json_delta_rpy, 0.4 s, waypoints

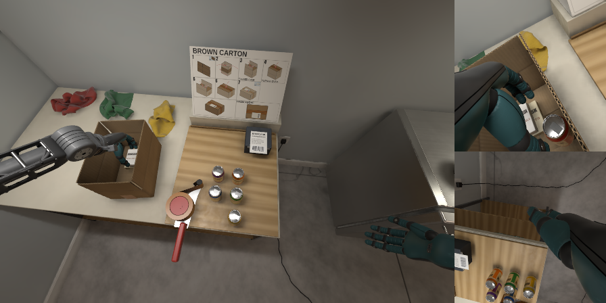R 349 -333 1128, 42 85 -31, -6 -32 -95, 30, tips 56 103 75, 27 143 97, 5 153 102, -18 145 97. L 469 433 979, -14 -12 -98, -96 -22 17, 68, tips 15 -5 125, 23 -88 126, 6 -89 126, -10 -41 66. Base. Head 10 62. Camera 223 11 1598, 46 8 -88, 17 -98 0

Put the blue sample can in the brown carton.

{"right": {"position": {"x": 0.3, "y": 0.1, "z": -0.2}, "rotation": {"roll": 0.1, "pitch": 0.1, "yaw": -0.1}, "grip": 0.30, "thumb": {"thumb_x": 0.6, "thumb_y": -0.4, "thumb_z": 0.1}, "index": {"index_x": -0.2, "index_y": -0.5, "index_z": 0.4}, "middle": {"middle_x": 0.0, "middle_y": 0.0, "middle_z": -0.1}, "ring": {"ring_x": 0.0, "ring_y": 0.6, "ring_z": 0.2}}, "left": {"position": {"x": -11.7, "y": -72.9, "z": 62.6}, "rotation": {"roll": 2.0, "pitch": -1.3, "yaw": 7.1}, "grip": 0.78, "thumb": {"thumb_x": 0.1, "thumb_y": 3.3, "thumb_z": -0.1}, "index": {"index_x": 0.0, "index_y": -3.0, "index_z": -0.1}, "middle": {"middle_x": 0.0, "middle_y": -3.1, "middle_z": -0.1}, "ring": {"ring_x": 0.0, "ring_y": 0.1, "ring_z": -0.5}}, "base": {"forward": 0.0, "left": 0.1, "turn_left": 0.0}}
